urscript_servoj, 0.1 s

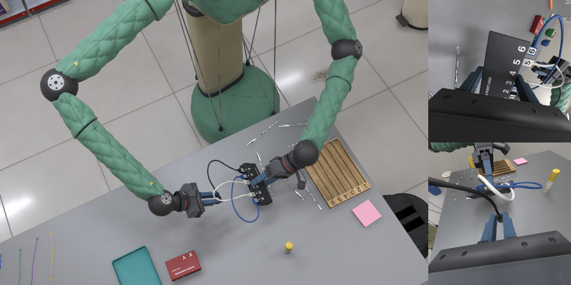R joints 45 83 -67 95 -31 52 -101, 683 -553 126, 30 80 -52, 95 -29 10, 15. L joints 50 -1 -63 76 -100 63 43, 716 -388 85, -20 -77 -61, -12 -60 79, 70. Torso joints 837. Camera 1145 -765 1692, -37 19 -91, 57 82 -6
servoj([0.7917, 1.4508, -1.1748, 1.6582, -0.5387, 0.9030, -1.7581]) # right
rq_move(221) # right
servoj([0.8667, -0.0147, -1.0916, 1.3270, -1.7372, 1.0971, 0.7542]) # left
rq_move(93) # left
set_torso([0.837])

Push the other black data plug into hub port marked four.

servoj([0.7764, 1.3989, -1.1951, 1.5903, -0.2101, 1.0134, -1.9279]) # right
rq_move(255) # right
servoj([0.8076, -0.0694, -1.0385, 1.2580, -1.6479, 1.0403, 0.5932]) # left
rq_move(117) # left
set_torso([0.838])
